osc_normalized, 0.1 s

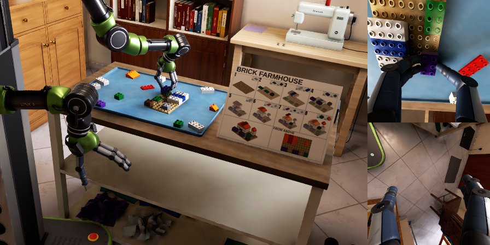R 308 -226 122, 52 -2 -86, 86 -3 52, 126, tips 0 -75 146, 12 74 147, -12 74 147. L 412 579 45, 4 -1 -100, -91 41 -4, 25, tips 0 21 144, 12 -21 146, -12 -21 146. Base. Camera 540 -1130 817, -2 87 -49, 100 6 7

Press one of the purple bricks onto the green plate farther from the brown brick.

[0.000, -0.002, 0.000, 0.000, 0.000, 0.000, -1.00, 0.000, 0.000, 0.000, 0.000, 0.000, 0.000, 0.000, 0.000, 0.000, 0.015, 0.008, 0.001, 0.000, 0.000, 0.000, 0.83, 0.000, 0.000, 0.000, 0.000, 0.000, 0.000, 0.000, 0.000, 0.000, 0.000, 0.000, 0.000]
